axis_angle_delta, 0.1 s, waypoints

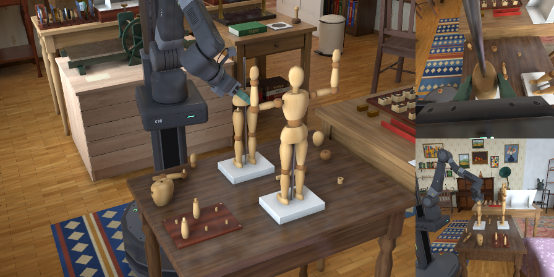R 492 177 1017, -14 71 -70, 98 20 1, 50. Base. Camera 1894 -256 1638, -87 19 -46, 24 97 -5

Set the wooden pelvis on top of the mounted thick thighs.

position: 0.0 0.0 -0.5; rotation: -0.15 0.83 0.54 0.6; gripper: 4.0
base: 0.0 0.1 0.0
